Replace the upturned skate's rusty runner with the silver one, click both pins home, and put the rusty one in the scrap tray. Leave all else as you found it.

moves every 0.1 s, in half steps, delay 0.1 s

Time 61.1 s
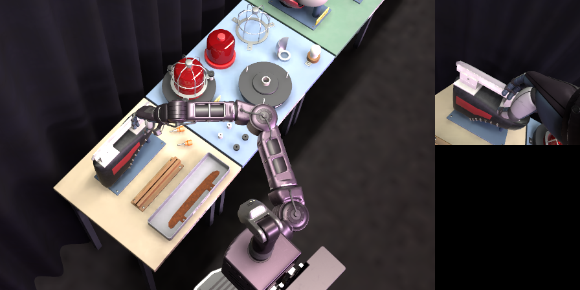C563 R455904468474595484422489562023t513522605i520557605m505557605r492534555l482533550e553870459

Rt499487502i497515502m499486489
Rt499476500i496525500m499481474
Rt500473498i495525497m500485465
Rt501480497i495517496m501494472
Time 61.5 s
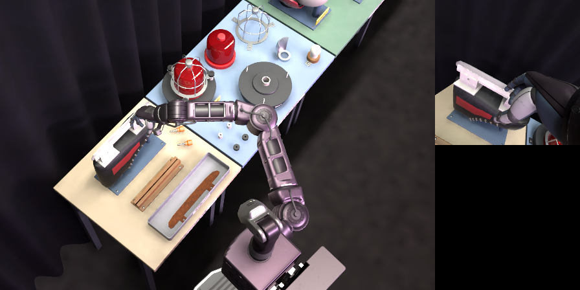C563 R455904468474595483422490562041t512504606i517577607m504539585r492534555l482533550e552870459

Rm501498487
Ri498502499m501499495
Rm500500497
R501500498t500506501i500495501
R517510504497504501500t500512501i500482502
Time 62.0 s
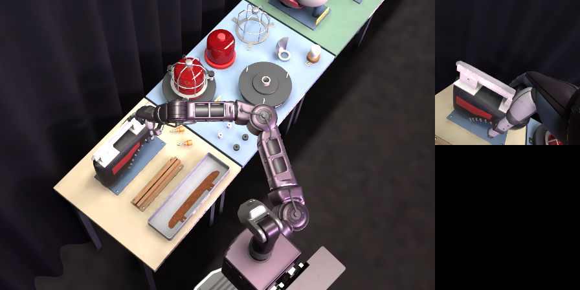C563 R455904468474595483422490562060t513489603i513589603m505536564r492534555l482533550e552870459

R538524510494508501500t500515501i500482502
R562540518491514503500t500513500i500486500
R578552526490518505500t500512500i500490500
R586560529488520507500t500506500i500495500
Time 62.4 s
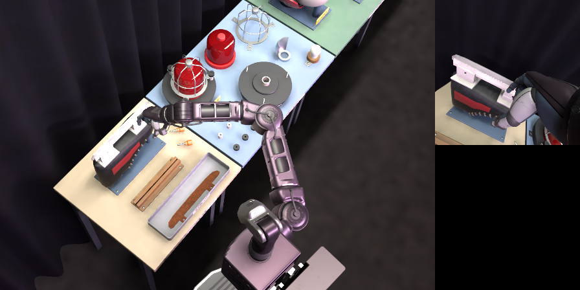C563 R461908470472594482425491566036t513504605i513570605m505537562r492534555l482533550e559872461

R586564529487520506500t500505500i500497500
R577566528487520506500t500504500
R570572531488522504500
R562576530488522504500i500496500e553534499
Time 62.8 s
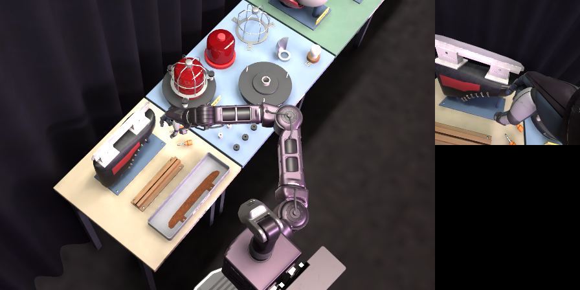C563 R478921476465591478436494576026t513512604i513565605m505536562r492534555l482533550e576880464

R556580531487522506500i500499500e550534496
R549584531487520506500
R545586534487520506500
R541588533488520504500i500501500
